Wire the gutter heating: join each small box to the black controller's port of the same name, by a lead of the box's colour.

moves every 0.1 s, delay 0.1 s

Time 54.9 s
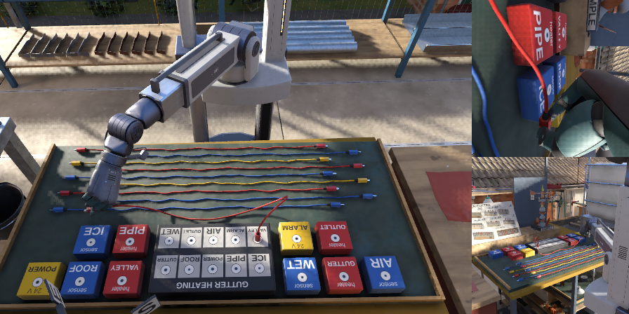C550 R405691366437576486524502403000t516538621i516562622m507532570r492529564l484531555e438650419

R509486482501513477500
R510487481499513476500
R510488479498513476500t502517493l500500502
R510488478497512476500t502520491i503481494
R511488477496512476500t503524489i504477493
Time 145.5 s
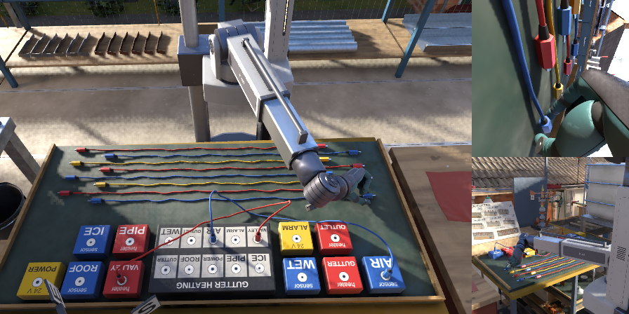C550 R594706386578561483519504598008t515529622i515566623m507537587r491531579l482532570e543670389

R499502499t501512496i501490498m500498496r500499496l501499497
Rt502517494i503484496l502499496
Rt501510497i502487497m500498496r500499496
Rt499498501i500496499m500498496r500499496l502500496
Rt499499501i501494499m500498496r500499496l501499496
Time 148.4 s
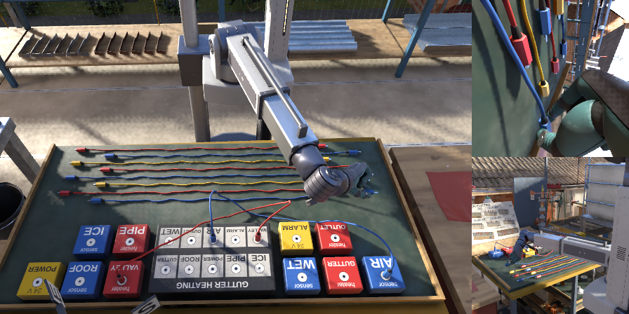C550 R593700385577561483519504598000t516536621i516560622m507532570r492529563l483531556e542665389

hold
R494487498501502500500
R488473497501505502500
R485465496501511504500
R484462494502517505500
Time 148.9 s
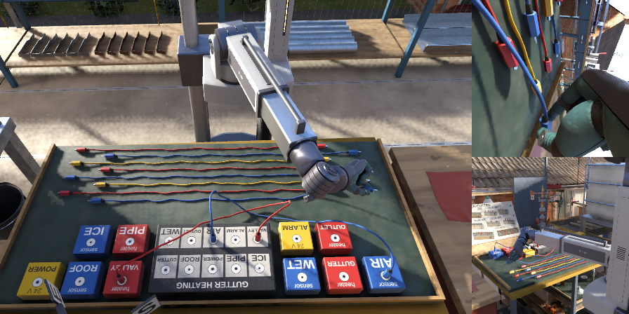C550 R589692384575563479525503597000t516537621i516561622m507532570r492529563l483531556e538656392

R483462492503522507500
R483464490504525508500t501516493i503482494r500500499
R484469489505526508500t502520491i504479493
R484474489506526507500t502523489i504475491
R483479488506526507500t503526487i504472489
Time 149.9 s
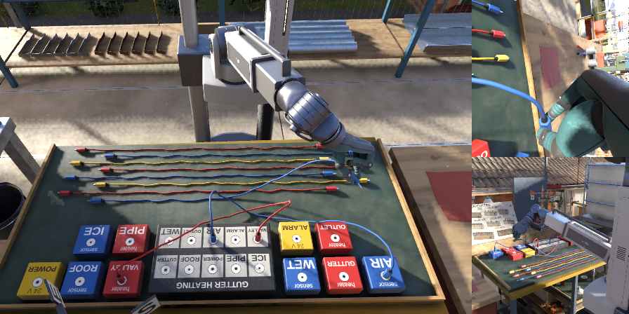C550 R570666371516586452592504538000t515537621i516560622m507532570r492529563l483531556e530626404

R481495484510526502500t506534480i507465483
R480497483511526502500
R478498483512525501500t504531483i506468486
R478498483512525500500t505534480i507465483
R477498482512525498500t504531483i506468486
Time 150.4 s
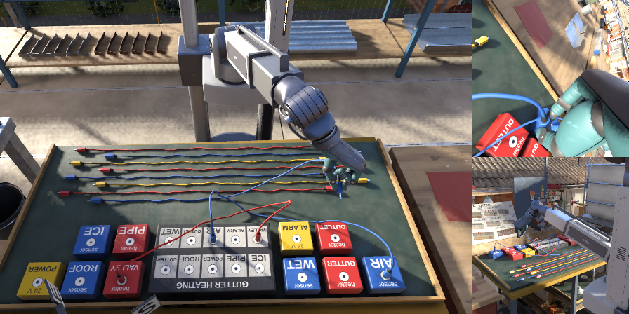C550 R558664363493595470600504491000t516538621i516560622m507532570r492529563l483531556e527621399

R475499481512525497500t505533482i507467485
R474500480512524496500t503526487i505474489
R474500480512524495500t503527487i505473489
R472500480512524494500t502519492i503481494
R470500479511524492500t502516493i503484495
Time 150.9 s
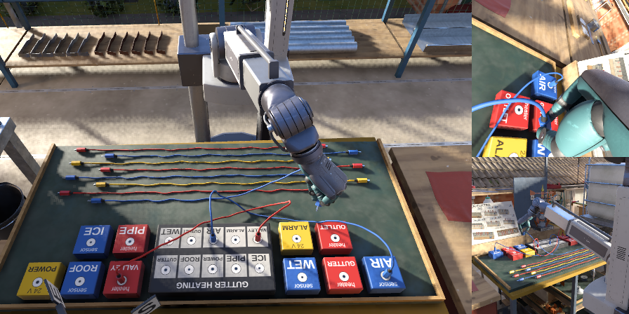C550 R545664353492600498585505448000t516538621i516560622m507532570r492529563l483531556e517620388

R469501479511524490500t501516493i503483495
R467501478511523489500
R465502477510522488500
R463504476510522487500
R461507476509521485500
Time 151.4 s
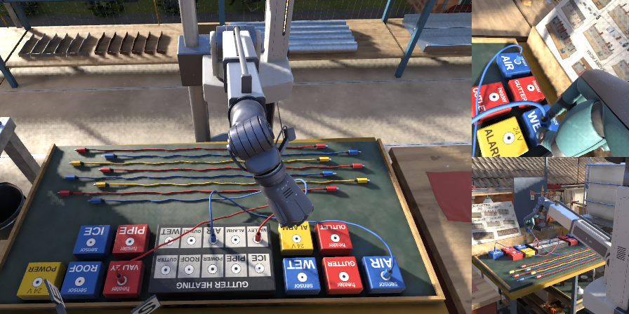C550 R528665342516597518556506417000t516538621i517561622m507532570r492529563l483531556e498623377

R458511475509519483500
R454518473508517481500
R455525472507514480500
R468532481505509485500
R483536490502504493500t502520491i503479493
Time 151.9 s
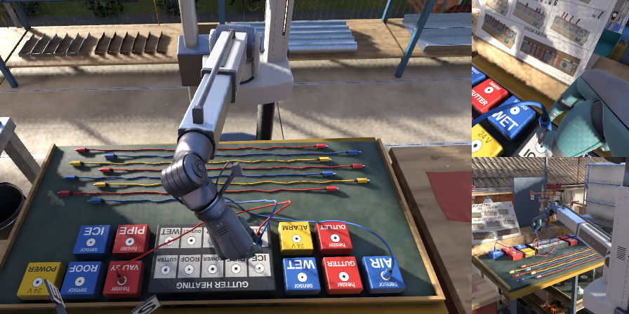C550 R506674328554581522529507405000t516538621i517561622m507532570r492529563l483531556e471639366

R494531496t503523489i504475491
R498522499500500500500t503526487i504472489
R500511500t503525487i505473490
R500503500t502517493i503482495
Rt501516493i502483495
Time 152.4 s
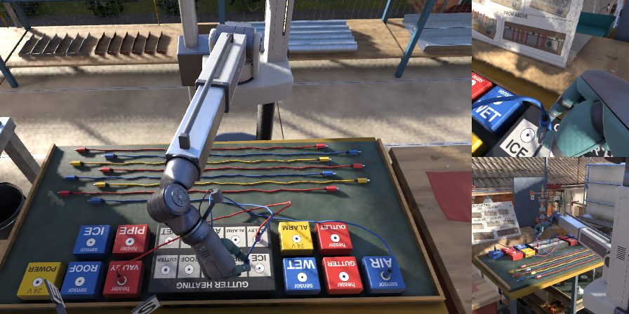C550 R504686326557579522528507404000t516538621i516561622m507532570r492529563l483531556e469649365

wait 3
R500500500
hold
R500500500t502518492i503484495
hold
R500500500
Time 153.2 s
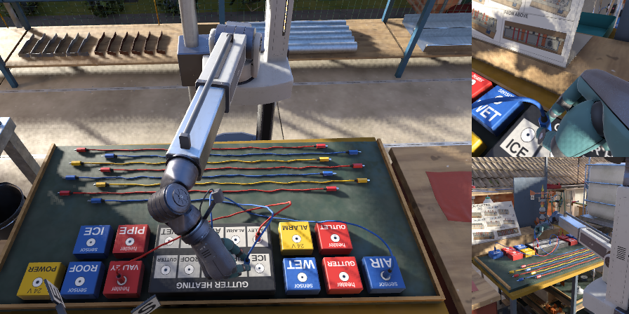C550 R504686326557579522528507404000t516538621i516561622m507532570r492529563l483531556e469649366

hold
R505502501500500499500
R514504503500500498500
R518507504500500498500
R517509504500500498500
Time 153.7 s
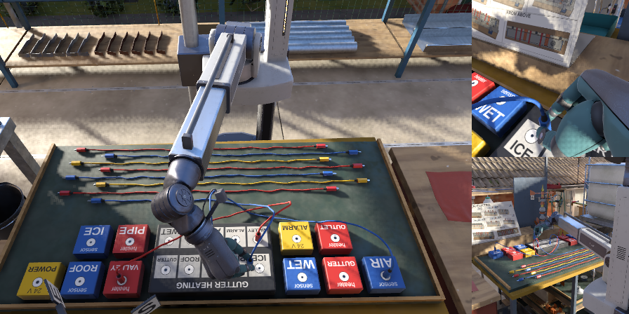C550 R508687327558578522528506404000t517538621i517561622m507532570r492529563l483531556e472651367

R511509503500500498500
R504507501
R500505500
R500505500
R500505500
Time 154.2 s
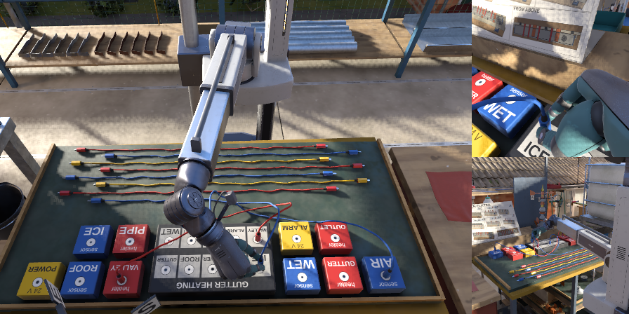C550 R512691329560577522528506404000t516538621i517561622m507532570r492529563l483531556e475655368

R499504499
R499503499
Rt501520491i502482494
R500501500t501518492i502484495
Rt501519491i502482494
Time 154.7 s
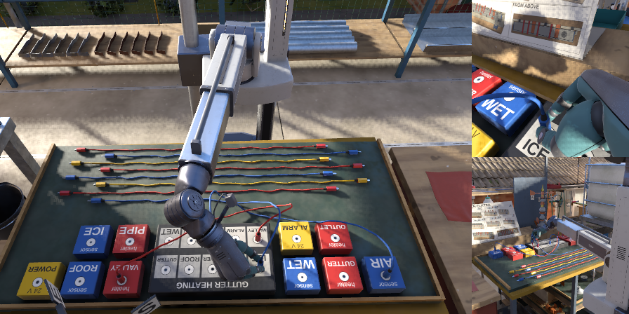C550 R512693329560577522528506404000t517538621i516561622m507532570r492529563l483531556e475656368

Ri503481494
R500502500499500499500t501520491i503480494
R499503500498500497500
R498504500497500498500
R499504500498500501500
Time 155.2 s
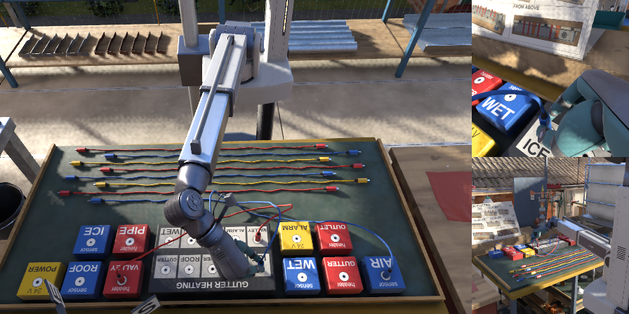C550 R512693329562576520528503404000t518539621i517562622m507532570r492529563l483531556e474658369

R501503501498500507500
R503502501496500514500t499517492i502481494
R503501500495499518500i502482495
R503501500495499519500t499516493i502483495
R503500501494500520500
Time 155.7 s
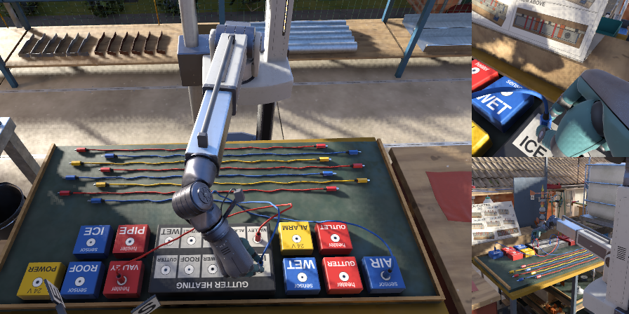C550 R512694329545588515528502404000t518539621i516562622m507532570r492529563l483531556e482652372

R503499501494500520500t499516493
R502500500496500515500i503484496
R500500500498500507500t499515494i502486497
Rt499516493i502485496
hold
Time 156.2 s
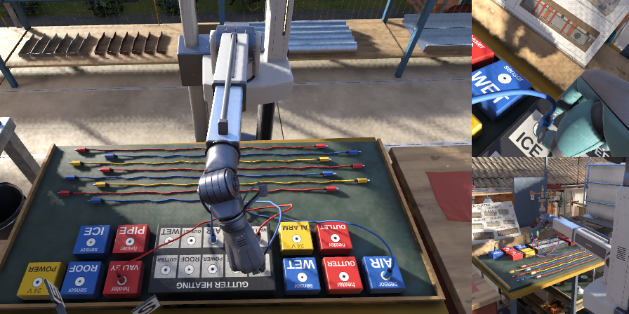C550 R513694329522597508528501404000t517538621i516561622m507532570r492529563l483531556e491648375

hold
R499501498503500498500t501525487i505475491m500501502r499501500l501500503
R498502498505500496500t503536477i507463482
R498504498502500497500t504536476i508462481m500500501l501500502
R498506499498500498500
